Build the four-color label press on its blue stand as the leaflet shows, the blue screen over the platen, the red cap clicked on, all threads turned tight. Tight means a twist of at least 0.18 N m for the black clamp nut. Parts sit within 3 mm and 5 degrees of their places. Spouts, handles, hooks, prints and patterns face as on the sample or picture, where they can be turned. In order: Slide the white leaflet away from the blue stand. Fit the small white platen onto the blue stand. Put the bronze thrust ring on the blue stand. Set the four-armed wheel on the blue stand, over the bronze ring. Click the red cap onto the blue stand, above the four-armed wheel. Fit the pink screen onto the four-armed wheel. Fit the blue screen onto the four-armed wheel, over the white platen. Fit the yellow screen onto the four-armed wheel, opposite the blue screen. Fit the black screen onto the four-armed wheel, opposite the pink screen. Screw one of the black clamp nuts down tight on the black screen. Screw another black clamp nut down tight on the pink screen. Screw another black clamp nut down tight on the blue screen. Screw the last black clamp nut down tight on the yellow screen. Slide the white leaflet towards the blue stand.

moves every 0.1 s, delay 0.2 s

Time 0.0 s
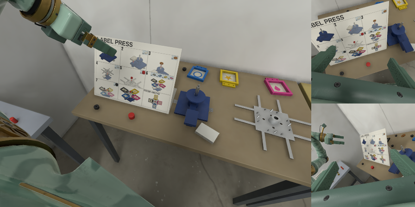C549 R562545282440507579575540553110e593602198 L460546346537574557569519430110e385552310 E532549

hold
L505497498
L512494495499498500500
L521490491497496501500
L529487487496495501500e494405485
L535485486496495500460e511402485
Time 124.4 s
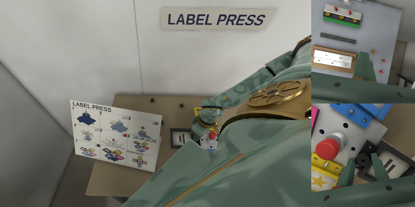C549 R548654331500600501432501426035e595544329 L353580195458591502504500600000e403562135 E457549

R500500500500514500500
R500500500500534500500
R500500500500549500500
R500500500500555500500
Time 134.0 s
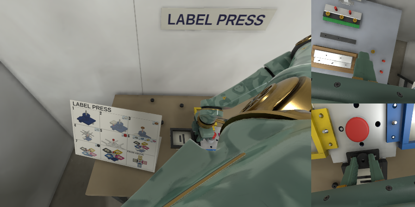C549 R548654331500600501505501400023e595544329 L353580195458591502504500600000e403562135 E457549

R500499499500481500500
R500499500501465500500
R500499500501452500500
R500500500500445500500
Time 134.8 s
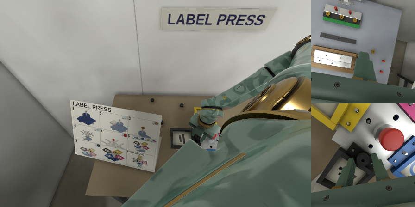C549 R548654331500600501581501442035e595544329 L353580195458591502504500600000e403562135 E457549

R500500500501444500500
R500500500500445499500
R500500500500444499500
R500500500500444500500
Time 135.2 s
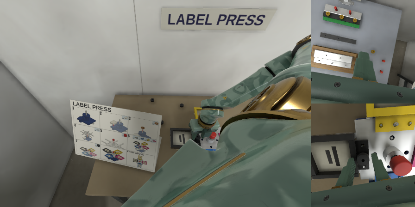C549 R548654331500600501598500522035e595544329 L353580195458591502504500600000e403562135 E457549

R500500500500444500500
R500499500501444500500
R500499500501444500500
R500500500500444500500
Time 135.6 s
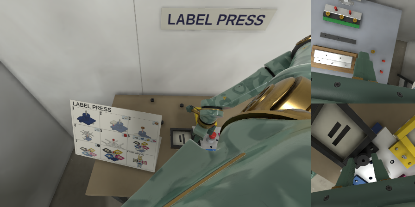C549 R548654331500600501549499587035e595544329 L353580195458591502504500600000e403562135 E457549

R500500500500444500500
R500500500500444500500
R501500500500444500500
R501500499501444499500
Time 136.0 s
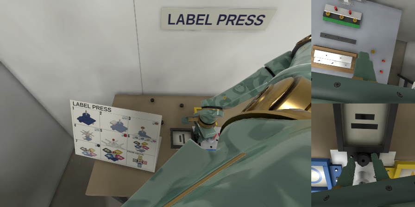C549 R548654331500600501468499595035e595544329 L353580195458591502504500600000e403562135 E457549

R500499500501444499500
R499499500500444500500
R500500500500444500500
R500500500500444500500
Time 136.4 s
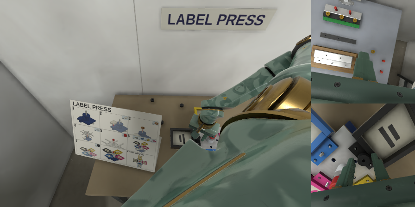C549 R548654331500600501408500539035e595544329 L353580195458591502504500600000e403562135 E457549

R500500500500445500500
R500500500501444500500
R500500500501446499500
R501500500500459499500
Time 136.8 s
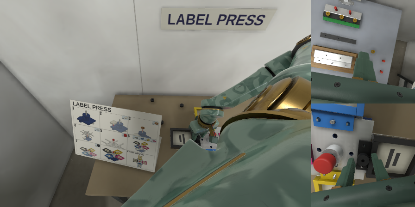C549 R548654331500600500409500459035e595544329 L353580195458591502504500600000e403562135 E457549

R500500499500474500500
R500500500500487500500
hold
R500500500
